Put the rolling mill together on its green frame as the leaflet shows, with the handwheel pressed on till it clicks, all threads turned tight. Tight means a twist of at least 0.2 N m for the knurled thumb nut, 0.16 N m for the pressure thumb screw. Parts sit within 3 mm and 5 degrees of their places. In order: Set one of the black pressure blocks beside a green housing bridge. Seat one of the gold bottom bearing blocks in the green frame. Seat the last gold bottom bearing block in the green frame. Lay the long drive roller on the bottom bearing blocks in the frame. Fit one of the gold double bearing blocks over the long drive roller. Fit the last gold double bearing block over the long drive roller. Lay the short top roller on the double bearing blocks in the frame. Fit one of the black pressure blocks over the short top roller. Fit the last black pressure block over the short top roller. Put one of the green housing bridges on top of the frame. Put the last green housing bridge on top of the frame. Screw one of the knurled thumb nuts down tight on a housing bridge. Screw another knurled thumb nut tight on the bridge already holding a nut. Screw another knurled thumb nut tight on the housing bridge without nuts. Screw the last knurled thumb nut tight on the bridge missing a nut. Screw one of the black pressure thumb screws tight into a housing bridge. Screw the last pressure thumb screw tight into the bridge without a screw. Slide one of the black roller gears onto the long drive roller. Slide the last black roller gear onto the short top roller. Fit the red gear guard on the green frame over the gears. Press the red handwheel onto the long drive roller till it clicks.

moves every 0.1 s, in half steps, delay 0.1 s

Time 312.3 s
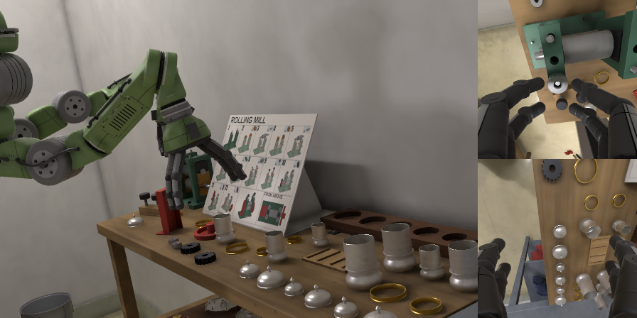C510 R475564550520598494585485551126t518426647i518574647m482574647r482426647e396539570 L436566728491599495543500410033t518524647i518476647m482476647r482524646e376517693

L501498496500458500500t500494499i500505500m500505500r500496500
L498502499m500505500
L497500501t500496500i500505500m500505500r500496500
L496504499t500496500i500505500m500505500r500496500
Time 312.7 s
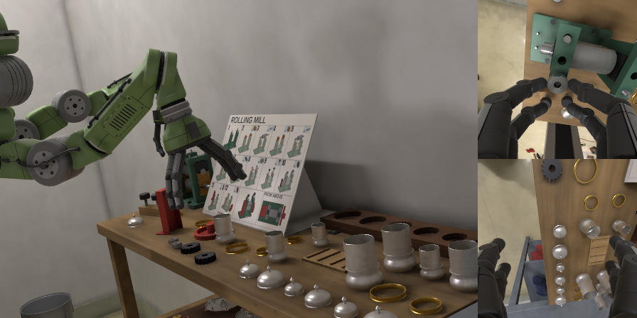C510 R475564550520598495585485551126t518426647i518574647m482574647r482426647e397539570 L437566727492599493565500424023t518519646i518480647m482481647r482521646e375516693

Lt500501500i500505500m500505500r500496500
Li500500499m500505500r500496500
L497500501500502500500i500499500m500505500r500496500
Lm500505500r500496500
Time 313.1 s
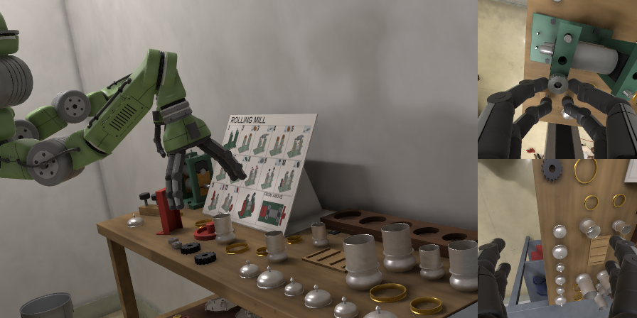C510 R475564550520598495585485551126t518426647i518574647m482574647r482426647e397539570 L436566727492599493565500424022t518520646i518482647m482486647r482516646e375516693

Lm500505500r500496500
Lm500505500r500496500
L497498501500502500500i500501500m500506500r500496501
Lr500496501
